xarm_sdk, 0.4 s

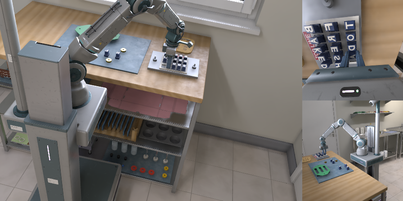R 454 -382 40, 1 0 -100, -100 0 -1, 20. Base. Camera -948 -418 971, 76 5 -65, 17 -98 11
arm.set_servo_cartesian([453.7, -382.2, 40.0, -179.7, -0.2, -90.0])
arm.set_gripper_position(152)
base.move(0.0, 0.0, 0.0)

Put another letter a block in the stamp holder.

arm.set_servo_cartesian([453.8, -382.4, 39.9, -179.8, 0.1, -90.1])
arm.set_gripper_position(261)
